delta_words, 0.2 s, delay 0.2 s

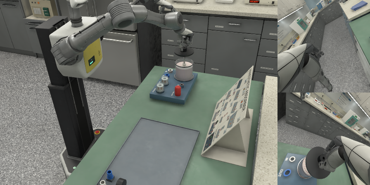R 219 711 1483, -1 100 0, 74 1 67, 13, tips 15 31 134, 17 71 135, 7 48 68, -11 47 60. L 154 680 1891, -1 100 0, -100 -1 -5, 104, tips 9 10 133, 25 -112 135, 7 -113 135, -11 -113 131. Base. Camera 954, -4 56 83, 100 7 0

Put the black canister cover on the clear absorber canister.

R right 5 down 13 away 9 tipaway 0 close 13t500517495i502483495m500500500r500499500 L right 0 B500500500
